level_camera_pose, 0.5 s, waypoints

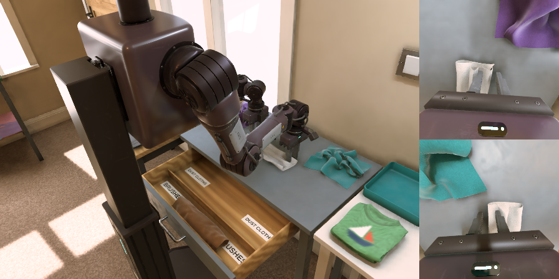R 247 794 921, -3 100 -2, -79 -4 -62, 28. L 126 795 1102, -3 100 -3, 79 4 61, 29. Base. Camera 1613, -6 59 80, 100 10 0
R562699480497600498421496438028 L531699525497600497579504561029 B500500500

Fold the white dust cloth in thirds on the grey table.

L531699525498600498579503562029
